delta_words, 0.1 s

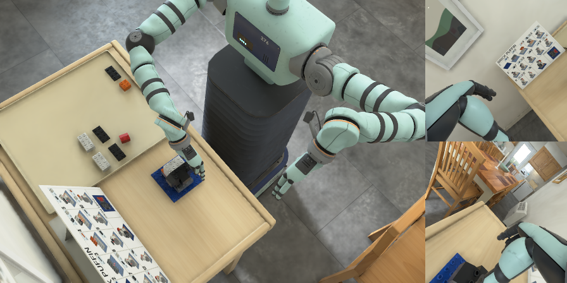R 33 1342 581, 0 100 0, 65 0 -76, 57, tips 12 -8 104, 13 87 105, 6 37 62. L 260 1035 417, 0 100 0, 72 0 69, 81, tips 13 10 103, 18 -89 104, 3 -90 105. Base. Camera 2324, 6 89 45, 100 -7 0

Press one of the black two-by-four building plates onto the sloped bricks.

R right 0 open 3t500498500i500501499m500500500 L right 0 B500500500
